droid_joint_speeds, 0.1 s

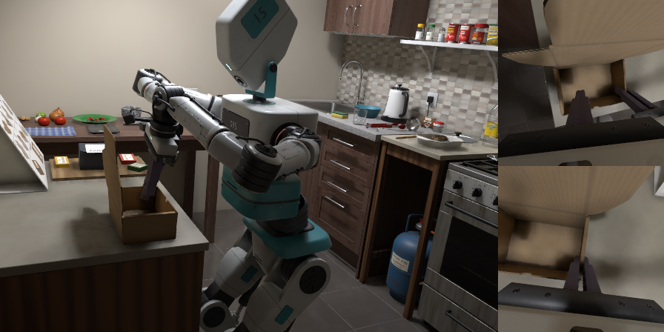R joints 108 20 -99 121 83 -83 101, 402 -35 900, 36 0 -93, 0 -100 1, 8. L joints 94 44 -71 112 100 -94 72, 425 124 972, 10 -23 -97, 2 -97 23, 0. Torso joints 278. Base. Camera 697 1237 1385, -43 -86 -28, -90 42 9

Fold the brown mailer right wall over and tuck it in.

[0.00, 0.01, 0.00, 0.00, 0.00, 0.00, 0.00, 1.00, -0.14, -0.64, 0.00, -0.59, -0.02, 0.27, -0.01, 1.00, 0.001, 0.000, 0.000, 0.00]
